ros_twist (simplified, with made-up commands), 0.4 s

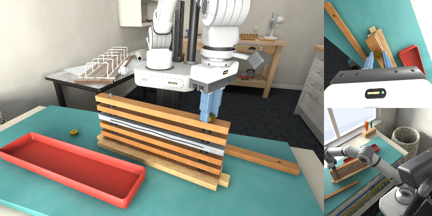R 639 344 216, 0 0 -100, 88 -48 0, 25. Base. Camera 1041 370 429, -84 -30 -45, -34 94 1

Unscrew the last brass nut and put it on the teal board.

twist: {linear: {x: 0.000, y: 0.000, z: 0.000}, angular: {x: 0.00, y: 0.00, z: 2.10}}
gripper: {position: 0.000}
cmd_vel: {linear: {x: 0.000, y: 0.000}, angular: {z: 0.000}}
